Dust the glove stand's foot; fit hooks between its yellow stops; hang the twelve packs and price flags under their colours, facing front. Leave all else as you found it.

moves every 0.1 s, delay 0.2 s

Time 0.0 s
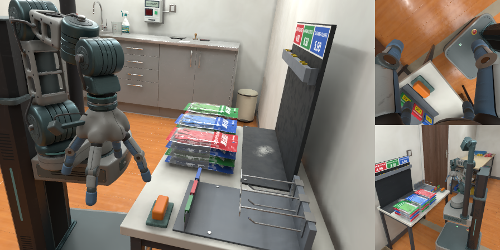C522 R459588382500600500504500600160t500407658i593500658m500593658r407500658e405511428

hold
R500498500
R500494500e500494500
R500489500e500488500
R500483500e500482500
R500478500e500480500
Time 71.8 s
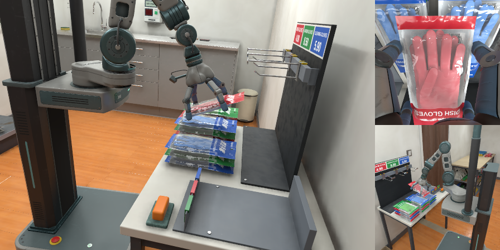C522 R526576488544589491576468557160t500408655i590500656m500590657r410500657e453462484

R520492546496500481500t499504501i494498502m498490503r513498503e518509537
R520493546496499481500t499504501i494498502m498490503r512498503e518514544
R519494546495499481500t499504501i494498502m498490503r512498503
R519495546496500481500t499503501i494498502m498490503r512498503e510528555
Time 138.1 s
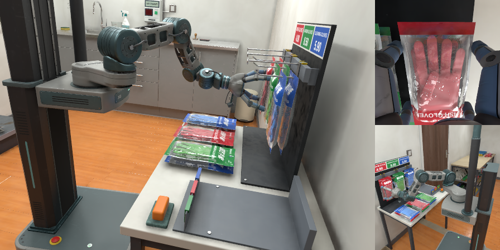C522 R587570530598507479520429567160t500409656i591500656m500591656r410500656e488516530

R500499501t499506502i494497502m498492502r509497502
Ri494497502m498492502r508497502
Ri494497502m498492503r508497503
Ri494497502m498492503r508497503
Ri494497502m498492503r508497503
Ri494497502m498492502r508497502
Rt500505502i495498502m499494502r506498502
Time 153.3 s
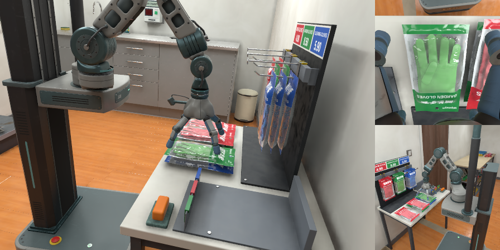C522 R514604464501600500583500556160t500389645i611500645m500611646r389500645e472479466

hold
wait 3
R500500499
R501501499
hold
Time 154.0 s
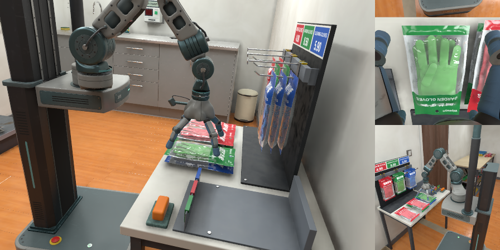C522 R514604464500600500583500556160t500389645i611500645m500611646r389500645e472480466

hold
hold
R498509500500499501500t500504503i496500503m500496503r504500503
R497519500i494500504m500494504r506500504
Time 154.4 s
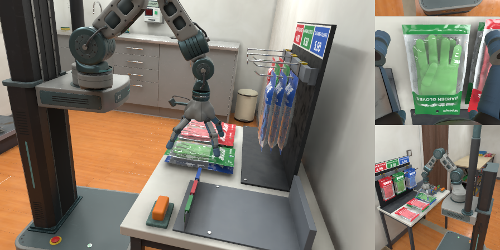C522 R514604464500600500583500556160t500389645i611500645m500611646r389500645e473480466

R498522500t500503503i496500503m500496503r504500503
R500519500t500504502i493500504m500492504r506500504
R500516500t500501500i500500501m500501500r500500501
R500514500i501500500m500501499r499500500
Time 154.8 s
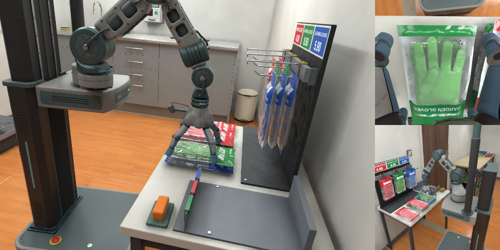C522 R514612464499600500583501556160t500393649i606500649m500606650r394500649e477485465

R500509500t500498500m500503499r498500499
Ri497500501m500497502r505500502
Rt500504502i491500504m500490505r511500505
Rt500507503i488500506m500487507r513500507
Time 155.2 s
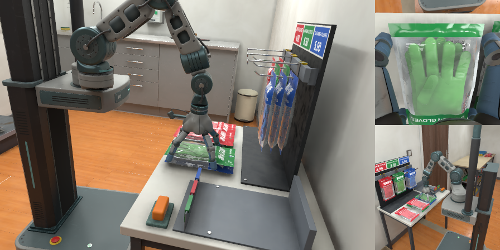C522 R514616464499600500583500556160t500392649i607500649m500608649r393500649e480487465

Rt500504501i494500503m500492504r508500504
R499500500t500506503i490500505m500488506r512500506
R499499500t500511505i482500507m500480508r521500508
R500498500499500500500t500512505i480500508m500478508r523500509
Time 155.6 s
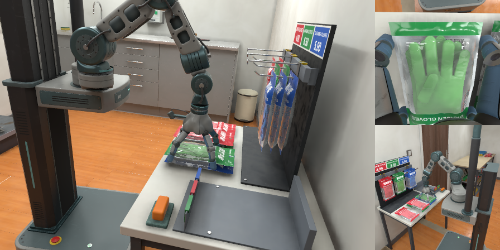C522 R514616464500600500583500556160t500396650i602500651m500603651r397500651e480487465

R500498500m500479507
hold
R500499500t500507503
R500499500t500507503r517499505
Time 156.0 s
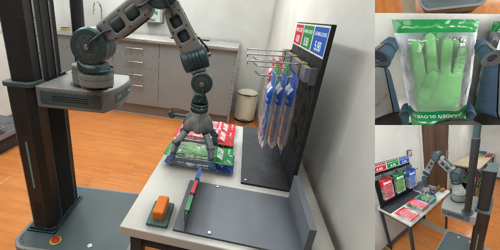C522 R514615464499600499583501556160t500402653i593500656m500595655r404500655e479487466

Ri490499503r516499505
Ri491499502r515499504
Rt500505502i492499502r514499504
Ri493499502m499488504r514499504
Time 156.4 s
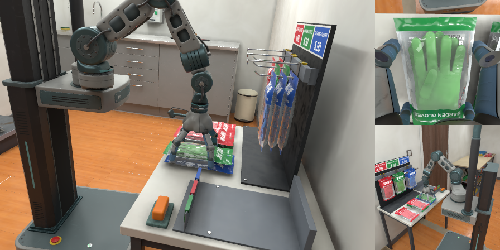C522 R514615464499600499583501556160t500406654i589500657m500591656r408500656e479486466

Rt500505502i493499502m499489504r513499504
R500496500i493499502m499489503r513499504
R500489500i493499502m499489503r513499504
R500483501500500498500i493498502m499489503r512498503
R500479502499500494500i494498502m499489503r512498503
R502476504498500489500i494498502m499490503r512498503
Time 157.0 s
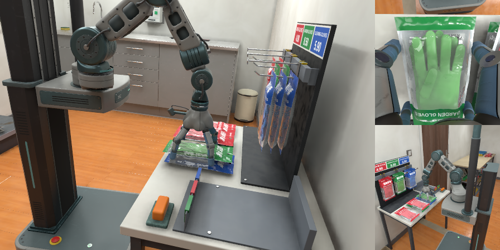C522 R514611464501600499583500556160t500406655i589500657m500591656r409500656e477484466

R505473508497500485500i494498502m499490503r512498504
R507473512496500483500t500504501i494498502m499490503r512498504
R509473515496500482500i494498502m499490503r512498504
R511475517496500482500i494498502m499490503r512498504
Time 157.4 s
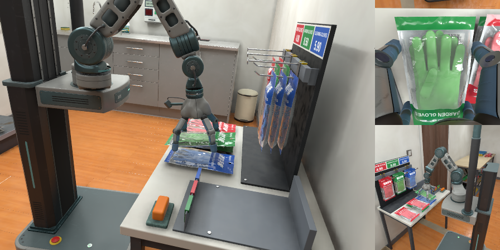C522 R516600467520598496581486557160t500407655i589500657m500591656r409500656e465475469

R513476518496500482500t500504502i494498502m499490503r512498504
R514478520496500481500i494498502m499490503r512498504
R514479521495500481500i494498502m499490503r512498504e487498518
R514481521495500481500i494498502m499490503r512497503
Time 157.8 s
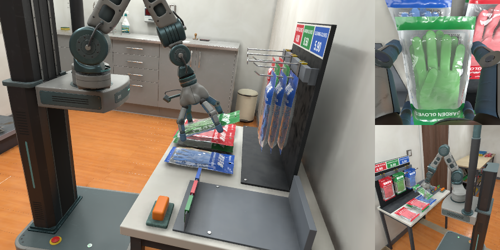C522 R522590474546589491575467558160t500407655i589500657m500591656r409500657e457470475

R515482521496500481500i494497502m499490503r512497503
R516483522496500481500i494497502m499490503r512497503
R516483522495500481500i494497502m499490503r512497503
R516483522495500481500i494497501m499490503r512497503
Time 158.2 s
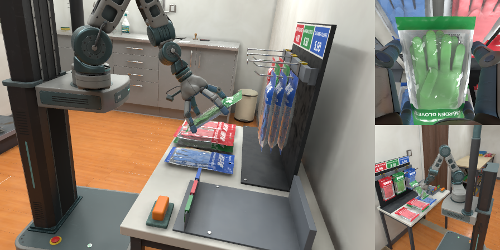C522 R528582483568572487564451560160t500407655i589500657m500591656r410500657e455471485

R516483522496500481500t499504501i494497501m498490503r512497503
R516484521496500482500i494497501m498490503r512497503
R514486519496500483500i494497502m498490503r512497503
R512488516496500486500i494497502m498490503r512497503
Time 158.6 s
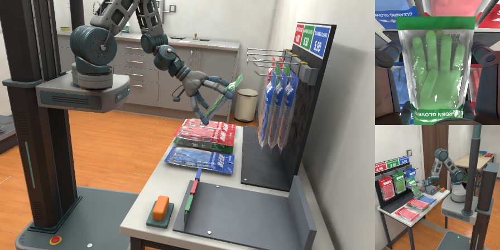C522 R535574492584551484549439563160t500408655i589500656m500591656r410500656e457478500

R509490513497500488500i494497502m498490503r511497503e499521519
R506494509498500492500i494497502m498490503r511497504e497516510
R503498503499500496500t499504502i494497502m498490503r511497504e500509505
R501500500i494497502m498490503r512497504
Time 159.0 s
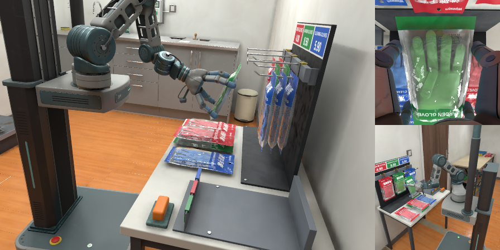C522 R539570498592535482538434565160t500408655i589500657m500590656r410500656e456487508

Ri494497502m498490503r512497503
Ri494497502m498490503r512497503
R501498500t499505501i494497502m498490503r512496503
R505492498501502501500i494496502m498490503r512496503
R509485497502503501500i494496502m498490503r512496503
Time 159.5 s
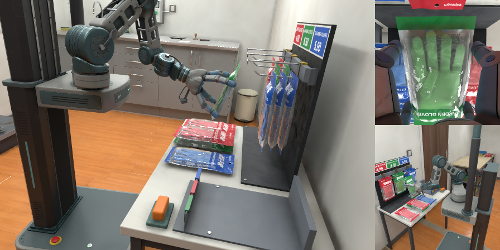C522 R539570498592534482537434565160t500408656i589500657m500591656r410500657e457487508

R512487496501502501500i494496502m498490503r511496503
R514494496i494496502m498490503r511496503
R515498496i494496502m498490503r511496503
R515498497i494496502m498490503r511496503
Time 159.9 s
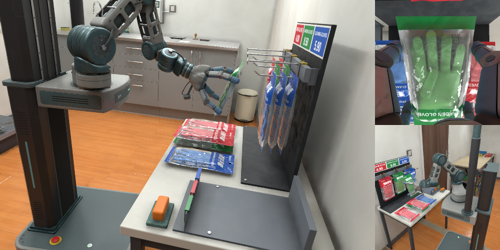C522 R543565497591536480540434563160t500409655i589500657m500590656r410500657e458483504

R515498496i494496502m498490503r511496503
R514499497i494496502m498490503r511496503
R513501497i494496502m498490503r511496503
R511504498i494496502m498490503r511496503
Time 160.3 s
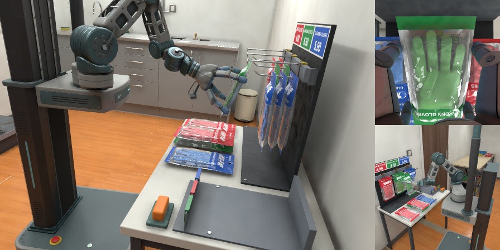C522 R550565496591536480540434563160t500409655i589500657m500590656r410500657e462483503

R512507497500500498500i494496502m498490503r511496503
R516507496499500495500i494496502m498490503r511496503
R525506495498500490500i494496502m498490503r511496503
R533506493497500486500i494496502m498490503r511496503
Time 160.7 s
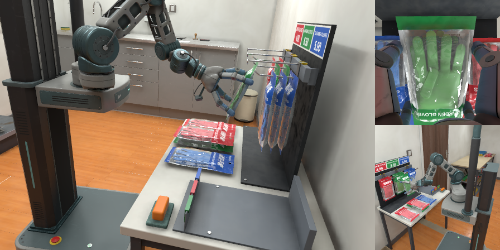C522 R555566495592534480539433563160t500409655i589500657m500590656r410500657e467487503

R537506492496500484500i494496502m498490503r511496503
R534504491496500485500i494496502m498490503r511496503
R521502494498500490500i494496502m498490503r511496503
Ri494496502m498490503r511496503
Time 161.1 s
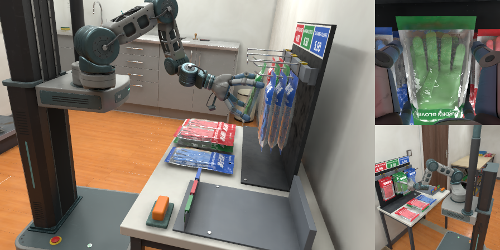C522 R569568492596515478526429566160t500409655i589500657m500590656r410500657e479505506

Ri494496502m498490503r511496503
Ri494496502m498490503r511496503
Ri494496502m498490503r511496503
Rt500502501i497498501m499495502r505498502
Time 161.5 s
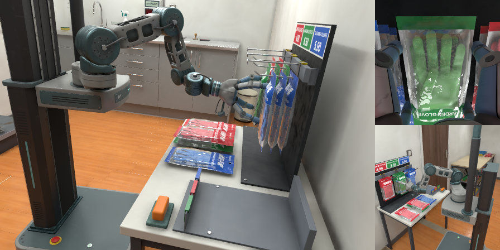C522 R573569491597509478521429567160t500409655i589500657m500590656r410500657e480508506

Rt500499500i500500499m500501500r499500500
R499500500t500498500i502500500m500502500r498500500
R498500501t500496500i504500500m500504500r497500500
R497499501t500491498i509500498m500508498r492500498
R495499501t500480489i522500488m500520488r479500488
R492500501t500482488i521500487m500522485r477500485
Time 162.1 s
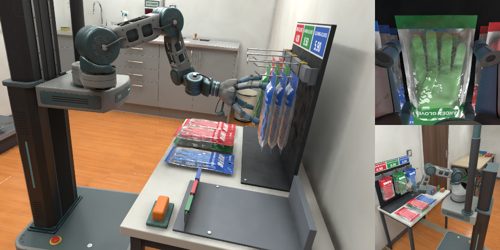C522 R572569491597509479521429567160t500404655i594500656m500595656r406500656e480508506

R487500503t500491493i512500491m500512491r488500491
R483500504500500502500t500499499i503500497m500502498r498500498
R481500505501500505500t500502501i499500500
R479501504502500509500r502500501
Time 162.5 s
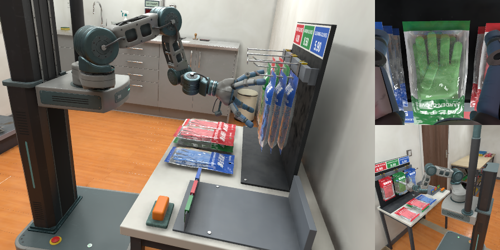C522 R568569492597509479522429567160t500386644i613500645m500614644r386500644e477507508

R478502505503500514500m500498501
R477504505504500517500
R476506506504500519500
R475508506504499519500e480463483
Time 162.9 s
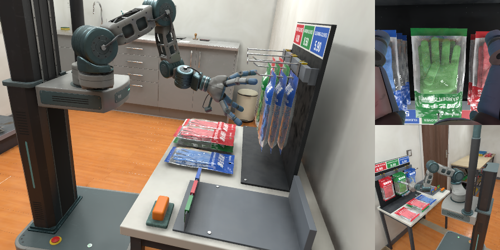C522 R559569494595525479532431565160t500388645i612500645m500612645r388500645e470493507

R475509506505499519500
R475510505505500520500
R477511506505500520500
R478513507505499520500
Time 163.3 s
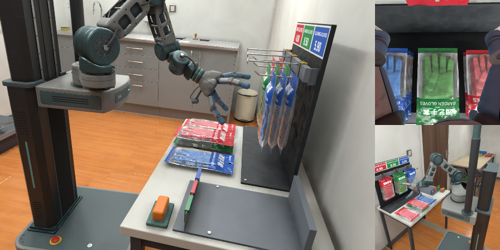C522 R548573496585549482549438561160t500388645i612500645m500611646r388500645e463479499

R478513506505499520500
R479514505504500520500
R480515505504500519500
R481516505505499519500
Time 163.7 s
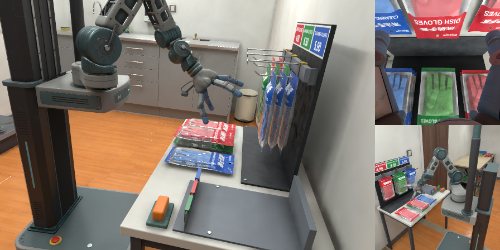C522 R538579498568572486564451559160t500388645i612500645m500611646r388500645e459473492

R481517504505499519500
R482519504505500519500
R483520504505500519500
R484521504505499519500
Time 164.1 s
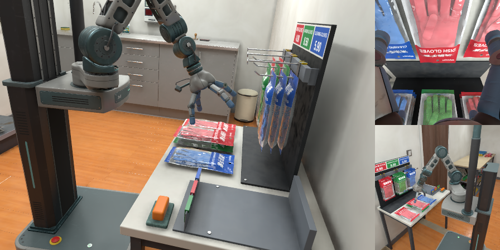C522 R529587500546588490575467557160t500388645i612500645m500611646r388500645e461472489

R486522503505499519500
R489522503504499518500
R492521502504500517500
R495519501503500514500
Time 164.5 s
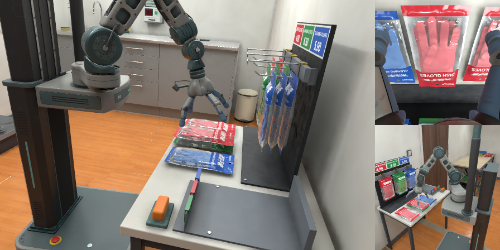C522 R522596501521598496581485556160t500388645i612500645m500611646r388500645e470475488

R497515500503500511500
R499510500502500507500
R499505500501500503500
R500501500
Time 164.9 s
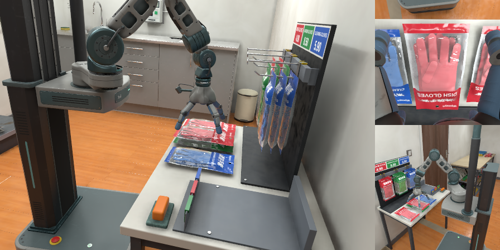C522 R519603502502600500583499556160t500388645i612500645m500611646r388500645e478480488

hold
hold
R500510499
R499520498
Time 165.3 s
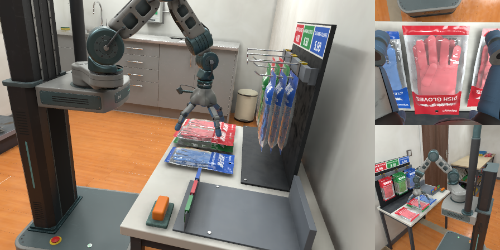C522 R519604502500600500583500556160t500388645i612500645m500611646r388500645e478481488

R499523499
R500519500
R500516500500500500500
R500514500e505511501
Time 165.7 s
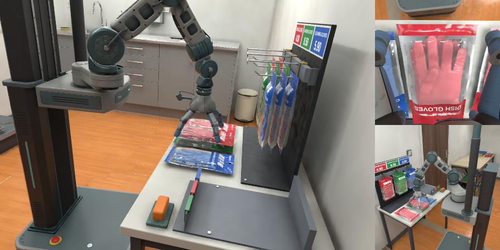C522 R519612501500600500583500556160t500388645i612500645m500611646r388500645e483486489

R500509500
hold
hold
hold
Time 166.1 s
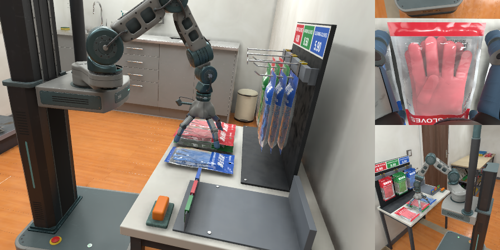C522 R519616501500600500583500556160t500388645i612500645m500611646r388500645e485489489

R500499500t500512509i488500509m500488509r512500509
R500498500
R500497500t500512508i488500508m500488508r512500508
R500498500t500502500i495500502m500496502r505500502
Rt500506502i486500505m500487505r513500505
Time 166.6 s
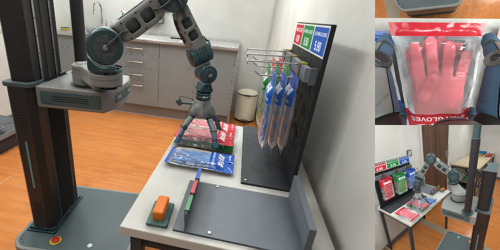C522 R519615501500600500583500556160t500396652i606500651m500605651r395500651e484488489

R500499500t500512504i477500508m500478507r521500507
Rt500513505i477500508m500477508r522500508
Rt500512505i481500507m500480507
Rt500511504r519500507
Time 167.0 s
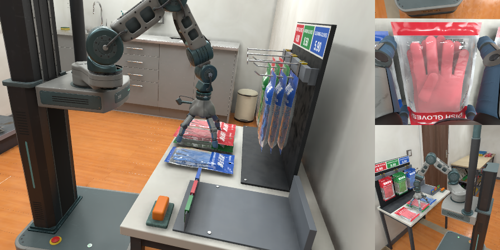C522 R519615501500600500583500556160t500401653i598500653m500598654r401500653e484488489

hold
hold
R500500500
R500494500r514500504
R500486501t500506502
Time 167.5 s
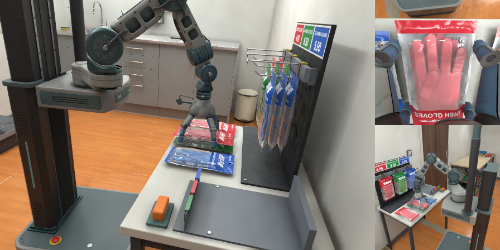C522 R519615501500600500583500556160t500406655i592500656m500592656r407500656e484488489

R500479502499500496500
R501477503498500492500
R504474506497500487500t500505502m499489503
R507472510496500484500m499489503
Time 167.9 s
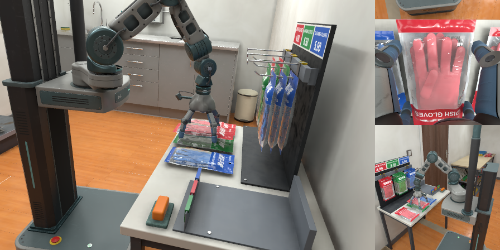C522 R519607502506600499583496556160t500408655i590500657m500591657r409500656e478482489

R510472515496500482500t500505502m499489503r512499503
R512473518496500482500i491499502m499490503r512499503
R514475520496500481500i492499502m499490503r512499503
R515477521495500481500t500505502i492499502m499490503r512499503
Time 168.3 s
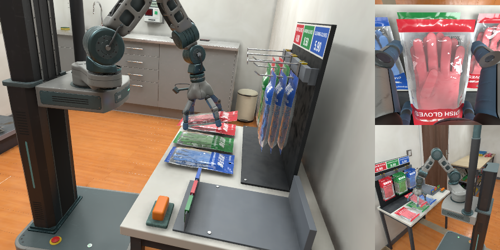C522 R524596507530595495580478557160t500408656i589500657m500590657r409500656e467475493

R515479521495500481500i493499503m499490503r511499504
R516480522495500481500i493499503m499490503r511499504
R516482522495500481500i493499503m499490503r511499504
R517482523496500481500i492499502m499490503r512499503e497510529
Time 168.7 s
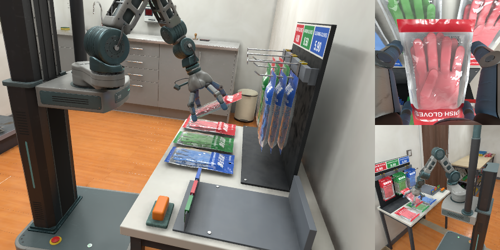C522 R531586516555583489571461558160t500409656i590500657m500590657r409500657e462474501

R517483523496500481500i492499502m499490503r512499503e497514530
R517483523496500481500t500505502i493499502m499490503r512499503e498518532
R518484524495500481500i493499502m499490503r511499503
R518485523495500481500i493499502m499490503r511499503
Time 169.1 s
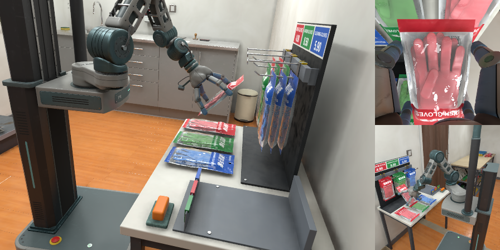C522 R538578526575565486558446561160t500409656i589500657m500590657r410500657e461479513

R516486521496500482500i493499502m499490503r511499503
R514487519497500484500i493499502m499490503r511499503
R511489515497500487500i493499502m499490503r511499503
R509492511497500490500i493499502m499490503r511499504
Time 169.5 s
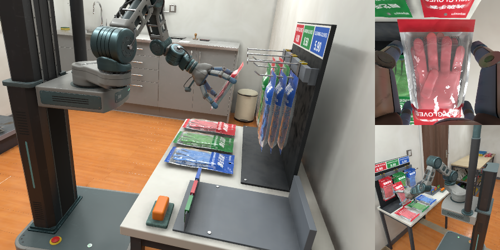C522 R545572535589543483543436563160t500409656i590500657m500590657r410500657e461488527

R505496506i493499502m499490503r511499504
R502499502500500498500i493499502m499490503r512499504
Ri493499502m499490503r512498503
Ri493498502m499490503r512498503
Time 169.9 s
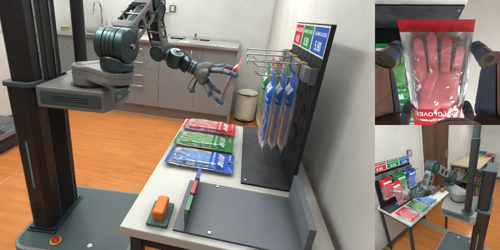C522 R548569538592535482538434565160t500409656i590500657m500590657r410500657e462492532

Rt500505502i493498502m498490503r511498503
R501495500i493498502m498490503r511498503
R504488499i493498502m498490503r511498503
R507487498i494498502m498490503r511498503
R511491497t499506501i494498502m498490503r511498503
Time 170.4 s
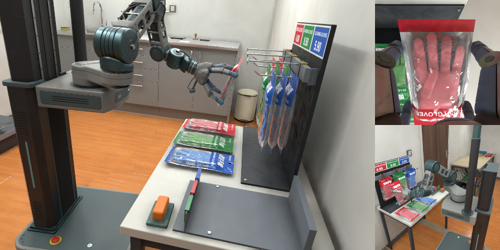C522 R548568538592534482537434565160t500409657i590500657m500590657r410500657e462491531

R514496497i494498502m498490503r511498503
R515497497i493498502m498490503r511498503
R515498496i493498502m498490503r511498503
R515499496i493498502m498490503r511498503
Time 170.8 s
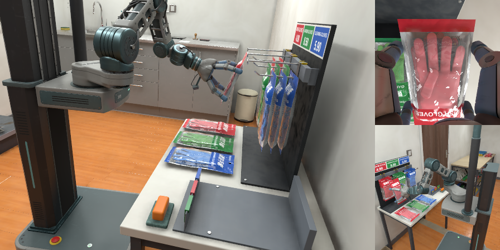C522 R553565537592535482538434565160t500410656i590500657m500590657r410500657e465489528

R513501497i493498502m498490503r511498503
R512503498i493498502m498490503r511498503
R512505497i493498502m498490503r511498503
R514507497500500498500i493498502m498490503r511498503
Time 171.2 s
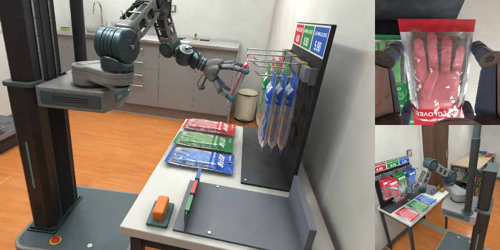C522 R559565536592535482538434565160t500410656i590500657m500590657r410500657e469490528

R520507495499500493500i493498502m498490503r511498503
R529507493497500488500i493498502m498490503r511498503
R536506491496500485500i493498502m498490503r511498503
R538505491496500483500i493498502m498490503r511498503
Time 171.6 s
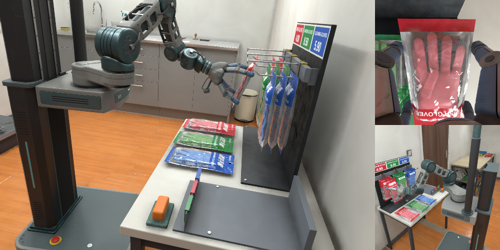C522 R566567535594528481533432565160t500410656i590500657m500590657r410500657e476498531

R529503493497500487500i493498502m498490503r511498503
R514501496499500493500i494498502m498490503r511498503
Ri494498502m498490503r511498503
Ri494498502m498490503r511498503
